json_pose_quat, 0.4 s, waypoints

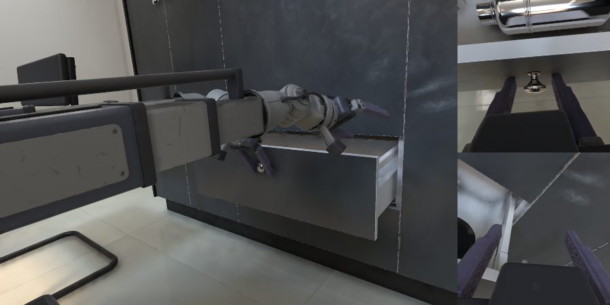R 833 -260 225, 93 -24 -30, -4 -84 54, 80. L 784 -2 100, 57 1 -82, 1 -100 0, 44. Camera 131 -504 357, 70 67 -24, 67 -74 -9
{"right": {"position": [0.833, -0.260, 0.225], "rotation": [0.245, 0.793, 0.141, 0.541], "gripper": 0.080}, "left": {"position": [0.784, -0.002, 0.100], "rotation": [0.002, -0.955, -0.003, -0.297], "gripper": 0.044}}

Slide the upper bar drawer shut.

{"right": {"rotation": [0.244, 0.793, 0.140, 0.541]}, "left": {"position": [0.827, -0.001, 0.100], "gripper": 0.020}}
